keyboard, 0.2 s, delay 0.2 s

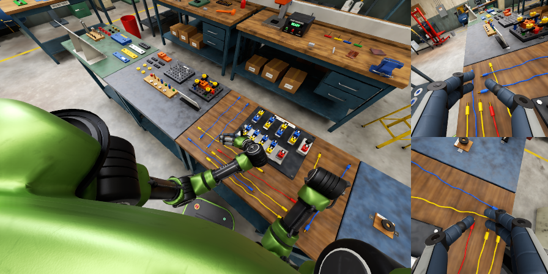R 488 638 81, 44 83 -35, -30 -24 -92, 18, tips 0 -18 145, 12 17 147, -12 17 147. L 97 640 386, -71 44 55, 71 38 60, 18, tips 0 18 145, 12 -17 146, -12 -17 146. Base. Head 22 59. Camera 823, 0 86 51, 100 0 0

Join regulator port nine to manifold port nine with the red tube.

R> f17 L> f17
